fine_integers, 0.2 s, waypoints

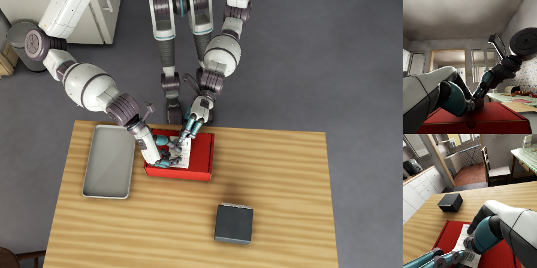R 645 -141 111, 3 72 -70, 94 -25 -22, 2, tips 22 41 153, 24 73 155, 8 55 93. L 591 -113 121, 58 -64 -50, -68 -5 -73, 0, tips 22 -50 153, 25 -67 155, 9 -55 82. Camera 1110 -155 1295, -40 9 -91, 20 98 1
64526,-14129,11098,-19917,-13936,-6228,226,2213,4143,15333,2423,7346,15456,823,5473,9303,59097,-11263,12115,-16099,21001,-15312,0,2170,-5015,15252,2470,-6717,15476,878,-5502,8179

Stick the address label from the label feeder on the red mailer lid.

64527,-14133,10847,-19925,-13943,-6225,327,2066,4160,15328,2323,7546,15556,840,5421,9241,59089,-11269,12162,-16095,20998,-15317,0,2258,-5403,15144,2467,-6367,15364,879,-5503,8201
